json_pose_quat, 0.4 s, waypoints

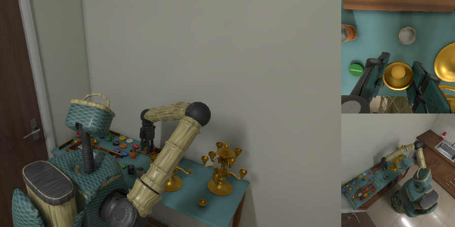R 570 181 155, -3 0 -100, -6 -100 1, 41. Camera -463 -869 1174, 68 57 -46, 66 -75 4
{"arm": {"position": [0.570, 0.181, 0.155], "rotation": [0.003, 0.999, -0.033, -0.017], "gripper": 0.041}}

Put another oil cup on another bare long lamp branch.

{"arm": {"position": [0.686, 0.067, 0.187], "rotation": [0.004, 1.000, 0.012, -0.019], "gripper": 0.001}}
